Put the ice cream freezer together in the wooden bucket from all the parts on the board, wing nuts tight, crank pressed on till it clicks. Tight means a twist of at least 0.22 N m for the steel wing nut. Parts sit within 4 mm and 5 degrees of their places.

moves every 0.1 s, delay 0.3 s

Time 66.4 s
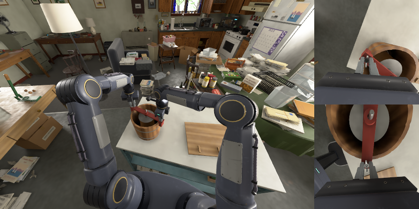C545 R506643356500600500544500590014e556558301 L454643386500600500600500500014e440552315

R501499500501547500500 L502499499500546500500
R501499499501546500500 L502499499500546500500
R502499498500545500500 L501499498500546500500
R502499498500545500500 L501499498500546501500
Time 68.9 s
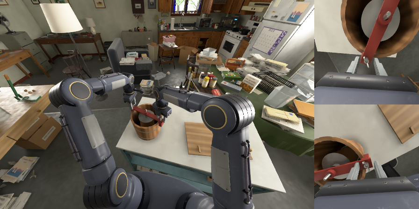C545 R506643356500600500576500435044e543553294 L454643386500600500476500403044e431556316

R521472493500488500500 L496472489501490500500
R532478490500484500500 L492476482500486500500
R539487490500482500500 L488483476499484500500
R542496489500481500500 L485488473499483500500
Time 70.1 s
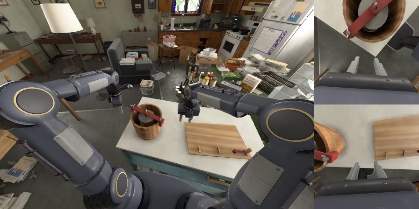C545 R544635347500600501600500492044e569544280 L441627362500600501531501405044e427542290

R540518489500481500500 L484499469500483500500
R539519489500481500503 L487499473499486500500
R539519489500481499500 L490500481499490500500
R538518490500482499500e520507496 L495500490500494500500
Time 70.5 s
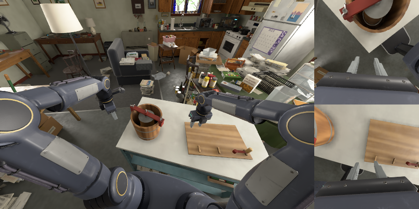C545 R561642342500600500598500520044e578544276 L434626349500600501554500416044e427539278

R538519490500482500500
R538519489500482500500
R538520489500481500500
R538520490500481500500
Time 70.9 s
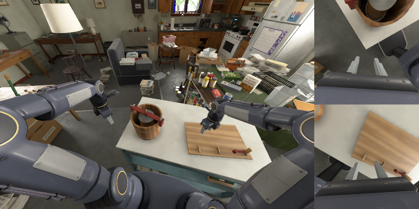C545 R578651338500600500589500547047e586547275 L430626342500600500565500424044e428537270

R538519490500481499500
R537519490501482499500
R537519489501482500500
R538518489500481500500
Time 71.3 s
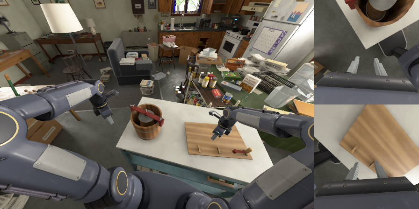C545 R595660334499600500571500570047e594551274 L430626343500600500565500424044e428538270

R539518490500481499500
R539518490500481499500
R539518489500481500500
R539516489500482500500
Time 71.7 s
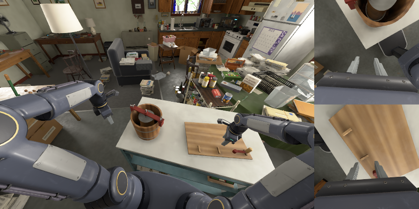C545 R612669330500600500549500587047e602556273 L430626343500600500565500424044e427538270

R539515489500482500500
R533512491501484500500
R525508493501488499500
R514504496500493499500
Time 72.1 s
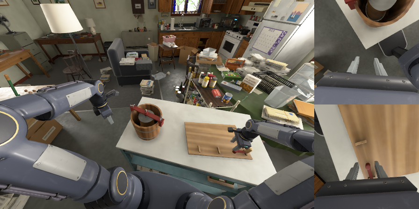C545 R629677326499600500523500597047e611563271 L430626343500600500565500424044e427538270

R505501498
hold
hold
hold
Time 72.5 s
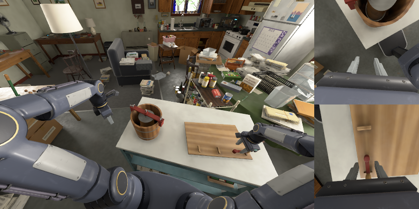C545 R638680323500600500507500600047e617569269 L430626343500600500565500424044e427538270

R499499499
R498499499 L498500499
R498499500 L497500499
hold
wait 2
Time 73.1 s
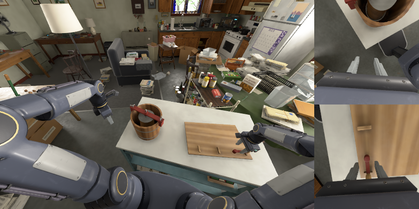C545 R638680323500600500507500600047e617569269 L430626343500600500565500424044e427538270

R500510498
R500521498
R500526499
R500525500
R499520499
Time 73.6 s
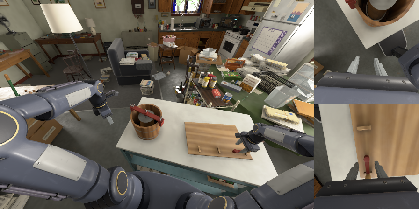C545 R638682323500600500507500600047e617570270 L430626343500600500565500424044e427538270

R500512499
R500505499
hold
hold
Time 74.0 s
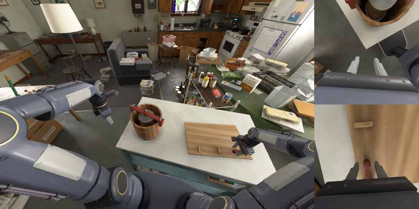C545 R638693323500600500508500600047e620576273 L430626343500600500565500424044e427538270

R499499500500500500460
R499499500500500500460
R499500499500500500460
hold
hold
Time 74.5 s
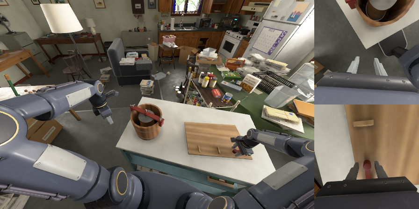C545 R638694323500600500508500600047e620577274 L430626343500600500565500424044e427538270

R500499500501500500466
hold
hold
hold
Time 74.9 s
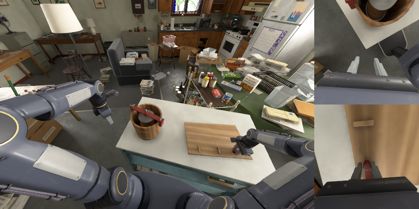C545 R638694323500600500508500600024e620577274 L430626343500600500565500424044e427538270

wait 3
R498486499
R495472500500501500500
R484464504500502500500
R471462508500503500500
